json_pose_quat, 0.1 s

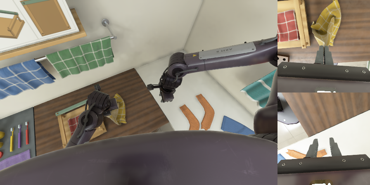R 403 -188 1025, 9 0 -100, 100 1 9, 31. L 370 123 1024, 20 4 -98, 18 -98 0, 2. Base. Head -8 60. Camera 121 -10 1621, 49 -7 -87, -14 -99 0
{"right": {"position": [0.403, -0.188, 1.025], "rotation": [0.030, 0.703, 0.710, 0.032], "gripper": 0.031}, "left": {"position": [0.370, 0.123, 1.024], "rotation": [0.011, -0.990, -0.092, -0.103], "gripper": 0.002}, "base": [0.000, 0.000, 0.000], "head": [-0.138, 1.049]}

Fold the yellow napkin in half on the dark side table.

{"right": {"position": [0.404, -0.188, 1.035]}, "left": {"position": [0.371, 0.122, 1.034], "gripper": 0.003}}
